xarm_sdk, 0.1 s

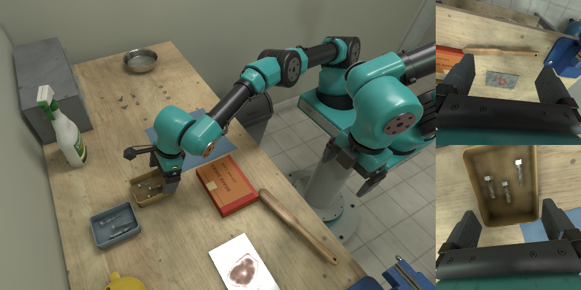R 890 -39 54, 29 -1 -96, -3 -100 1, 94. L 559 274 223, 0 0 -100, 0 100 0, 94. Camera 1002 437 732, -35 -56 -76, -86 51 2
right.set_servo_cartesian([890.4, -39.0, 53.7, 179.7, -17.1, -1.8])
right.set_gripper_position(850)
left.set_servo_cartesian([559.4, 273.7, 223.2, 180.0, 0.0, 180.0])
left.set_gripper_position(850)

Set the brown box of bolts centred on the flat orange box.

right.set_servo_cartesian([893.8, -39.0, 37.6, 179.7, -17.1, -1.8])
